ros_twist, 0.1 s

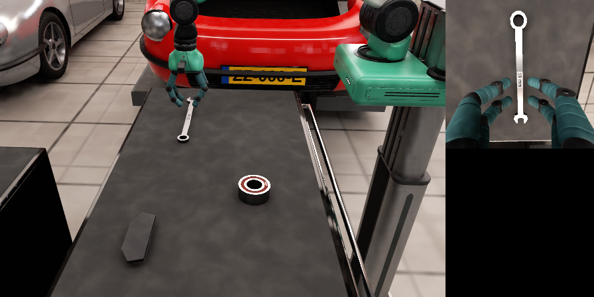R 599 92 1013, 0 0 -100, 100 0 0, 27, tips 18 -22 146, 18 21 146, -18 22 146, -18 -22 147. Camera 458 1087 1483, 3 -84 -54, -100 -4 1

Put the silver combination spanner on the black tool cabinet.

twist: {linear: {x: -0.001, y: 0.003, z: -0.101}, angular: {x: 0.00, y: 0.00, z: 0.00}}
gripper: {position: 0.027}
thumb: {thumb_x: 0.000, thumb_y: 0.000, thumb_z: 0.000}
index: {index_x: 0.000, index_y: 0.000, index_z: 0.000}
middle: {middle_x: 0.000, middle_y: 0.000, middle_z: 0.000}
ring: {ring_x: 0.000, ring_y: 0.000, ring_z: 0.000}
